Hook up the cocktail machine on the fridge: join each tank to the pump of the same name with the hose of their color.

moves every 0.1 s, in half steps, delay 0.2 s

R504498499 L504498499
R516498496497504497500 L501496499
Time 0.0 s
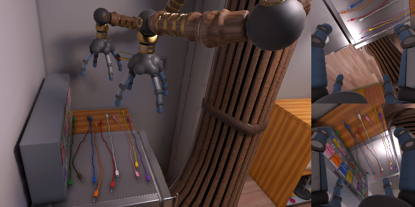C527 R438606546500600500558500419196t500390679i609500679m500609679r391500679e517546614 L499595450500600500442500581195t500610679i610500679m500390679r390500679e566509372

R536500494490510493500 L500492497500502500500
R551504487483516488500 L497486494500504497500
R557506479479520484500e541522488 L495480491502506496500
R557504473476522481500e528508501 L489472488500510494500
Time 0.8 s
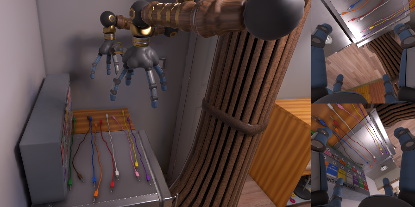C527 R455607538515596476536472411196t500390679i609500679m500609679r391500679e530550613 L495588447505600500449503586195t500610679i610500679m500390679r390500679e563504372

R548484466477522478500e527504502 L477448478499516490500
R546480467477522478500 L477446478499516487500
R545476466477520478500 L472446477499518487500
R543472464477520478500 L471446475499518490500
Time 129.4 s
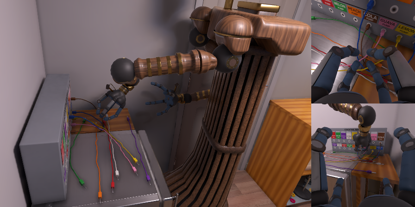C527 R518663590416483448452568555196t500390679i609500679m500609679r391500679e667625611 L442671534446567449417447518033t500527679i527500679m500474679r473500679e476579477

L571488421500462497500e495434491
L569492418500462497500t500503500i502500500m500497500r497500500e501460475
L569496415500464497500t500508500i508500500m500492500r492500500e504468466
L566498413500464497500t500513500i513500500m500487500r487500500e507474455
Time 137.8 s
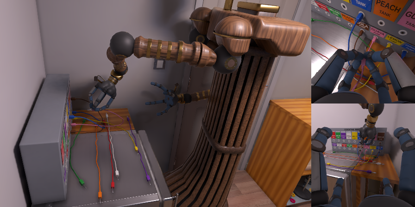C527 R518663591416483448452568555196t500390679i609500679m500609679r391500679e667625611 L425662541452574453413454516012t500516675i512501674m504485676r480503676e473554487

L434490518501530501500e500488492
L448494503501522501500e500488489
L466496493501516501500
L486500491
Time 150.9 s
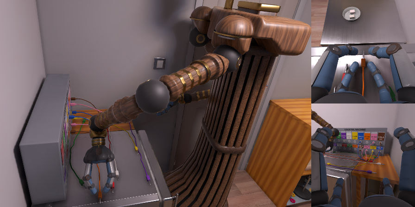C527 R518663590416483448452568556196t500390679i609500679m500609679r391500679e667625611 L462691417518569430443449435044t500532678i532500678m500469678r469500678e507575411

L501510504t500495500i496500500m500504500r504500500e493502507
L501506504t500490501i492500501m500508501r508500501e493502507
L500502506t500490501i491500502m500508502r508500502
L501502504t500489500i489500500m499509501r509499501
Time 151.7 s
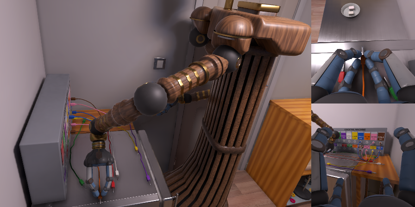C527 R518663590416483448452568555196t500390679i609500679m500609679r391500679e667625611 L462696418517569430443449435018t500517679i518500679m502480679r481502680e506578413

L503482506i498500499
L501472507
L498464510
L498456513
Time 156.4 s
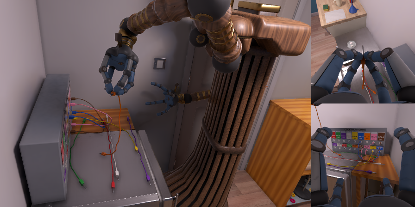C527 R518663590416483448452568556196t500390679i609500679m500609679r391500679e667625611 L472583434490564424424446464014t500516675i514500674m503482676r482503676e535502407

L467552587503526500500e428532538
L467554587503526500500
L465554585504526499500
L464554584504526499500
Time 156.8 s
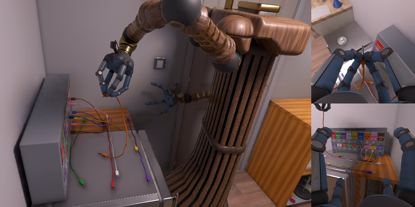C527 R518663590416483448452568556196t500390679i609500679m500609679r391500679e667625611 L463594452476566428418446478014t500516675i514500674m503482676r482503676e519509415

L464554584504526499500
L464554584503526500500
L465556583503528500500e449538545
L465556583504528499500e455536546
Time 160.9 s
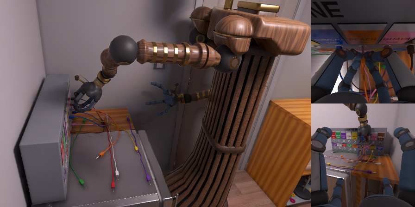C527 R518663590416483448452568555196t500390679i609500679m500609679r391500679e667625611 L406660531439578483428456554014t500516675i514500674m503482676r482503676e478553458

L496500498498502510500
L499498499498500507500
hold
hold
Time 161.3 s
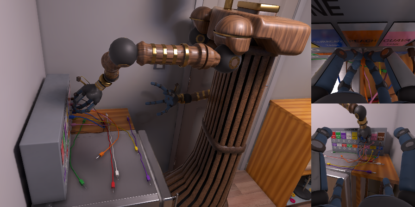C527 R518663590416483448452568555196t500390679i609500679m500609679r391500679e667625611 L404661530433572482433451555014t500516675i514500674m503482676r482503676e478555459

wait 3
L499502499t500496497i494500496m497512493r512497493
L497504497t500489493i485500490m497521487r521497487
L496502496t500489493i484500489m496522486r523496485
L493500496t500494497i488500493m496518489r519495489
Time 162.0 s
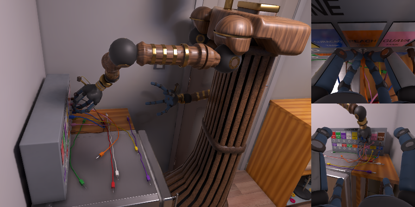C527 R518663590416483448452568555196t500390679i609500679m500609679r391500679e667625611 L403661530431570482434450555013t500515675i513500673m504483676r483504676e477556459

L490500496t500493496i486501491m496521487r521495486
L490500496
L490500496
hold
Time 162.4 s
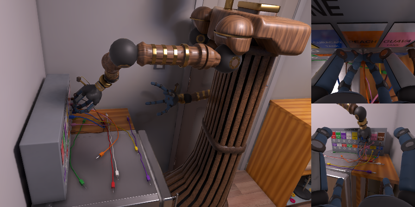C527 R518663590416483448452568555196t500390679i609500679m500609679r391500679e667625611 L403661530431570482434450555006t500510672i511499671m503484675r484505675e477556459

hold
hold
Lt500494496m497520487r521496487
L500498500t500499499i493501496m497513492r514496492
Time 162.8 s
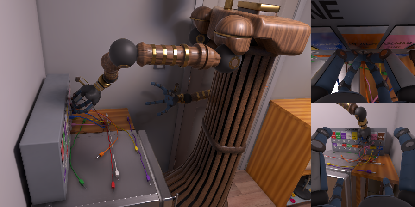C527 R518663590416483448452568555196t500390679i609500679m500609679r391500679e667625611 L402661530431570481434450555006t500510672i511499671m503484675r484506675e477556459

L500496500t500509504i506501503m497500499r500496500
L504498502t500514506i514501507m497492503r491496504
L520504506498498504500t500514506i514501507m496490504r489496504
L537510509497498508500t500503503i506500505m497494503r494495503
L548512513497498511500t500493501i494500502e495514515
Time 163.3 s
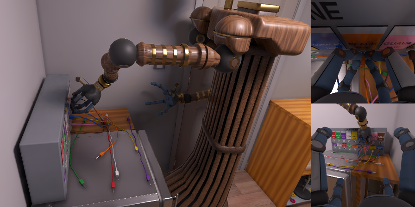C527 R518663590416483448452568555196t500390679i609500679m500609679r391500679e667625611 L402661530431570481434449555022t500521677i519500676m502479677r480504677e477556459

L545512512498498510500t500498499i498500499m500503499r503499499e494512520
L528506509t500499499i497500498m500506499r505500499e497510514
L513502502499500501500t500499499i498500498m500507498r506500498
L501498499m500505499r505500499
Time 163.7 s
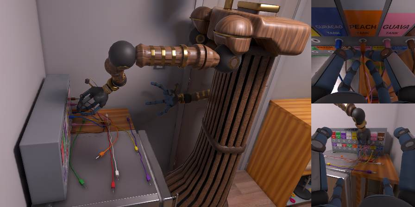C527 R518663590416483448452568555196t500390679i609500679m500609679r391500679e667625611 L410663532427565479437446555024t500519679i519500679m500475679r476500679e477558462

L497498497t500497501i498500501m500502501r502500501
L492498497t500497501i498500501m500502501r502500501
L486498494t500496501i497500501m500503501r503500501
L483498494m500504500r504500500
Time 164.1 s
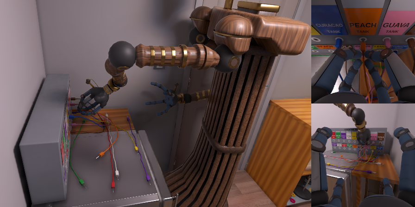C527 R518663590416483448452568555196t500390679i609500679m500609679r391500679e667625611 L411664532426564479437446555016t500518679i518500678m500482678r481500678e476559463

L480498494t500498499i499501500m500503499r503500499
L475498491t500499499i500502500m500503498r503500498
L471498487i500504500r502500499
L468498484t500501501
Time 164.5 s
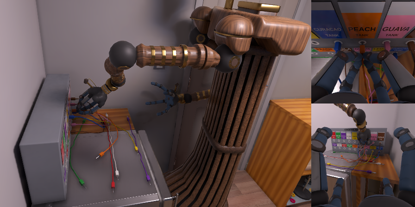C527 R518663590416483448452568555196t500390679i609500679m500609679r391500679e667625611 L408663532426564479437446556007t500511677i512495676m500485679r485500678e476559463

L465500484m501503499
L476500487
hold
hold
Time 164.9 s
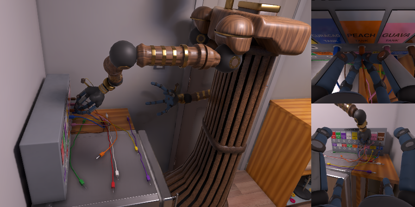C527 R518663590416483448452568555196t500390679i609500679m500609679r391500679e667625611 L405663531427565479437446556006t500510676i511492675m499484679r486499678e477559462

hold
hold
hold
hold
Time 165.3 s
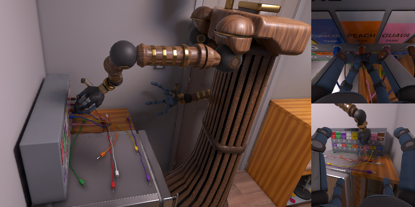C527 R518663591416483448452568555196t500390679i609500679m500609679r391500679e667625611 L405663531426565480437446556006t500509676i511492675m499484679r486499678e477559462

hold
hold
hold
hold
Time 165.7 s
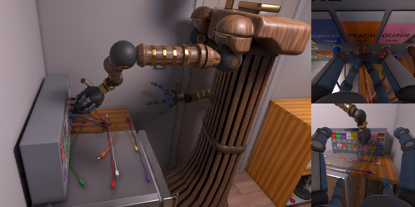C527 R518663591416483448452568555196t500390679i609500679m500609679r391500679e667625611 L405663531426565480437446556006t500509676i511492675m499484679r486499678e477559462

hold
L504504493i502507502
L523504498t500506502i505507502m501500499r498501500
L530502502t500511502i510504503m501494500r492501501
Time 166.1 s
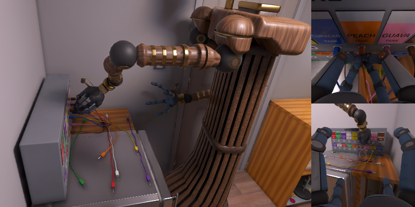C527 R518663591416483448452568555196t500390679i609500679m500609679r391500679e666625611 L405663531426565480437446556006t500509676i511492675m499484679r486499678e477559462

L531496506t500512501i513502502m501488501r488500501
L530486508500494500500t500510500r489500501
L530478508500488500500t500505500
L542474504499480499500
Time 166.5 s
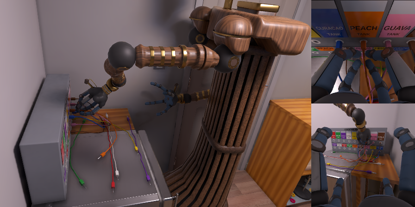C527 R517663590416483448452568555196t500390679i609500679m500609679r391500679e666625611 L410663532426564479437446555026t500523679i522499679m500477679r478500678e477559462

L554472496500472497500r499500500e494496520
L564482478502468496500e497502511
L569494462500464497500t500502500i503500500m500497500r498500500
L566508448500462497500t500508500i508500500m500492500r492500500
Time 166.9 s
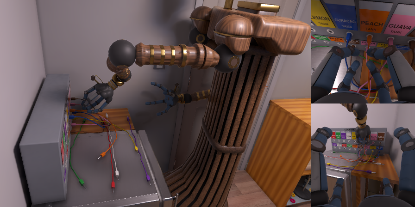C527 R518663590416483448452568555196t500390679i609500679m500609679r391500679e667625611 L420657531432565467428446543034t500527679i526500679m500473679r473500679e476558465

L561516442501462499500t500513500i513500500m500487500r487500500
L558522439503462497500t500511500i512500500m500489500
L555526436502462496500r493500500
L555530434500462497500e506516480
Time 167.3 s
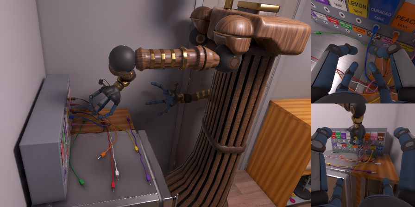C527 R518663590416483448452568555196t500390679i609500679m500609679r391500679e667625611 L435660519444567451418447521053t500537679i536500679m500464679r464500679e477563462

L556532431500464497500i501500500e505502485
L554536426500472497500e511508468
L554542424501484499500e520520448
L544548428501492499500e521522450
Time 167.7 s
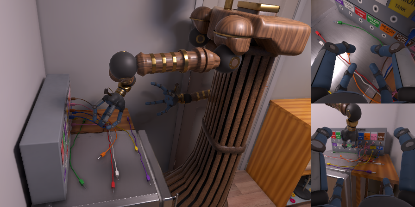C527 R518663590416483448452568555196t500390679i609500679m500609679r391500679e667625611 L447667504460569439414448498061t500540679i541500679m500460679r460500679e478567457

L531548437
L514540457
L503530477
L500514492
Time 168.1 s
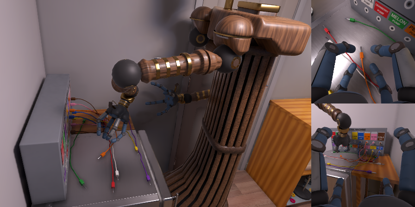C527 R518663590416483448452568555196t500390679i609500679m500609679r391500679e667625611 L455677489464570438414449493061t500540679i541500679m500460679r460500679e483571446

hold
L501498501
hold
hold
hold
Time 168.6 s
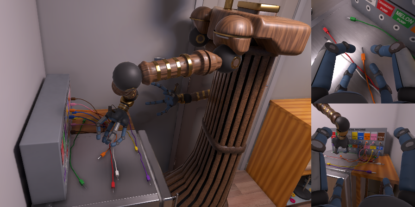C527 R518663590416483448452568555196t500390679i609500679m500609679r391500679e667625611 L455680487464570438414449493061t500540679i541500679m500460679r460500679e484573445

L495506489504496499500t500495500i494500500m500505500r505500500
L486514477507494496500i489500500r510500500
L482526470511490495500t500495500i494500500m500505500r506500500
L484536471516488493500t500495500i494500500m500505500r505500500
L491542481511492495500t500495500m500505500r503500500
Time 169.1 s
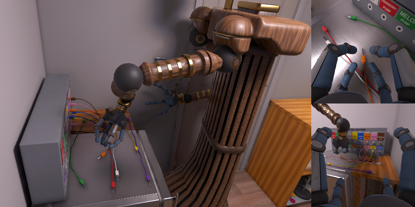C527 R518663590416483448452568555196t500390679i609500679m500609679r391500679e667625611 L453683484468573439413451488053t500536679i534500679m500464679r466500679e485573442

L496542493t500497499i494500498m500504498r504500499
L500532500t500498500i499500500m500502500r502500500
L503520503t500498499i496500499m500504499r503500499
L504514502t500495498i493500497m500507497r507500497
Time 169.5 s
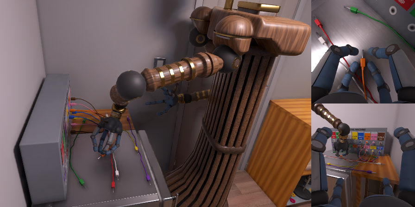C527 R518663590416483448452568555196t500390679i609500679m500609679r391500679e667625611 L451691480474577442413455480043t500531679i530500679m500468679r469500679e488578437

L504510502t500496500i496500500m500503500r504500500
L504506504t500492501i493500501m500506501r507500501
L503504506t500491501i492500502m499507502r508500502
Lt500490500i496500500m498509501r509499501
